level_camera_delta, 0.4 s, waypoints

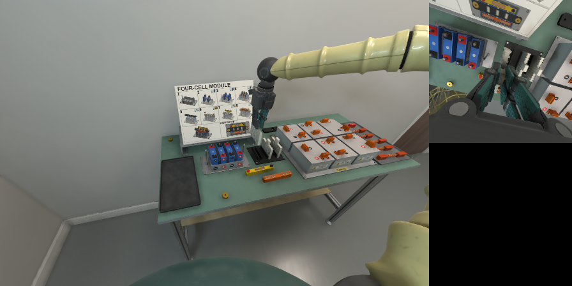R 201 403 615, 0 100 1, 97 0 22, 12. Base. Camera 628, 0 65 76, 100 0 0

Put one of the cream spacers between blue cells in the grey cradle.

R410504473499501499488 B500500500
